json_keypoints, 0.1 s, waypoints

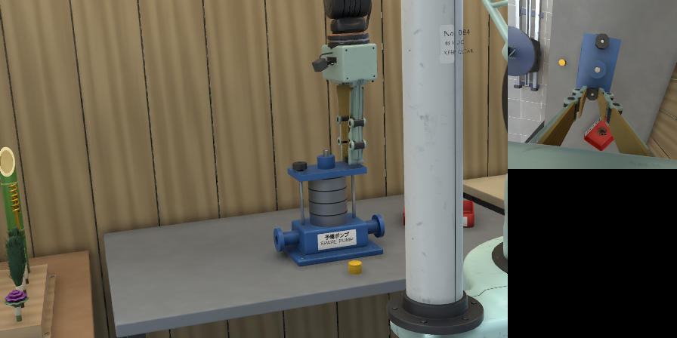R 860 -60 225, 0 0 -100, 100 4 0, 28. Camera -583 512 536, 95 -23 -21, -24 -97 -6
{"arm": {"points": [859.7, -60.6, 344.6, 835.8, -61.4, 224.6, 884.1, -59.5, 224.7]}}

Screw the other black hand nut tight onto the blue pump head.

{"arm": {"points": [860.0, -60.8, 345.4, 846.5, -47.3, 225.3, 874.0, -74.6, 225.4]}}
